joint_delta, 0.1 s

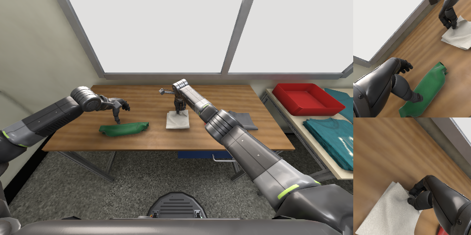R joints 66 -8 -50 29 31 -71 31, 621 -6 872, -31 -1 -95, 95 0 -31, 0, tips 13 40 124, 21 54 126, 4 54 125, -13 54 122, -29 56 110. L joints 56 62 -59 107 57 -62 32, 503 290 970, 0 0 -100, -98 21 0, 83, tips 15 2 125, 21 -96 126, 4 -95 125, -12 -96 122, -28 -97 106. Torso joints 356. Base. Head 0 49. Camera 74 3 1445, 65 0 -76, 0 -100 0

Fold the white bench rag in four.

R514504453490547511507530t502483500i500518500m501514499r501512499l501515499 L500500500500500501500501t500500500i500500500m500500500r500500500l500500500 B500500500
